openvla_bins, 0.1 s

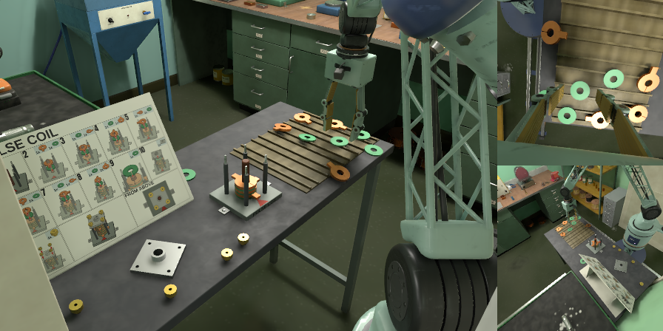R 291 -118 1317, -1 84 54, -73 -38 57, 85. Base. Camera 693, 0 -83 -55

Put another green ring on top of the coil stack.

128 129 129 128 128 128 124 128 128 128
